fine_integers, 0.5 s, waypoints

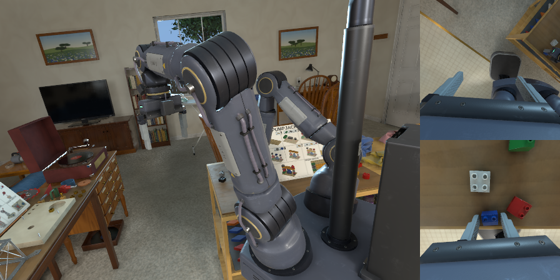R 369 -149 27, 0 0 -100, -45 -89 -1, 43. L 353 273 462, 0 0 -100, 0 -100 0, 110. Base. Camera -222 552 661, 75 -57 -33, -63 -77 -11
36864,-14922,2696,-30517,7223,-51,4335,35260,27262,46245,31405,-1,-27,11000,0,0,0

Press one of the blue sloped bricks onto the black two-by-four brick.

36801,-14889,2702,-30527,7183,-47,0,35261,27264,46239,31406,-1,-38,11000,-3,-5,0
